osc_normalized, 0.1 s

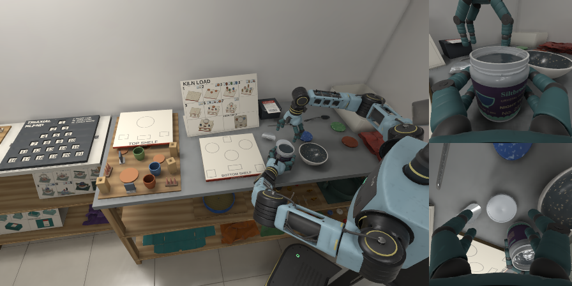R 475 -319 99, 0 0 -100, -97 25 0, 90, tips 19 -53 131, 19 53 131, -19 53 131, -19 -53 131. L 436 -208 52, 2 -100 -9, -100 -2 0, 77, tips 19 45 131, 19 -48 131, -19 -48 131, -19 45 132. Base. Camera 263 621 918, 41 -57 -72, -80 -60 2

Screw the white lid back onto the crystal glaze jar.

[-0.003, 0.006, -0.004, -0.001, 0.001, 0.024, -0.61, 0.000, 0.000, 0.000, 0.000, 0.000, 0.000, 0.000, 0.000, 0.000, 0.000, 0.000, 0.000, 0.000, 0.000, 0.000, 0.000, 0.000, 0.000, -0.11, 0.000, 0.000, 0.000, 0.000, 0.000, 0.000, 0.000, 0.000, 0.000, 0.000, 0.000, 0.000, 0.000, 0.000, 0.000]
